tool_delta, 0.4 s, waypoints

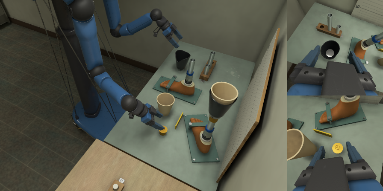R 88 942 671, 72 70 1, 1 1 -100, 70. L 226 806 1214, 67 70 -23, -32 0 -95, 94. Base. Camera 1044, 0 74 67, 100 0 0

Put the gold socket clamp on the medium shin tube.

R462504564500498500500 L500500500 B500500500
